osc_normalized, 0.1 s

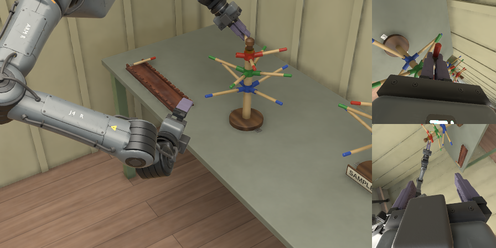R 309 -307 410, 11 98 -18, -33 -13 -93, 94. L 439 391 301, 69 -11 -71, 72 0 70, 10. Base. Camera 494 -1316 1156, -13 79 -59, 99 14 -3

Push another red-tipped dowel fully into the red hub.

[0.000, 0.000, 0.000, 0.000, 0.000, 0.000, -1.00, 0.001, -0.017, -0.003, 0.000, 0.000, 0.000, 1.00, 0.000, 0.000, 0.000]
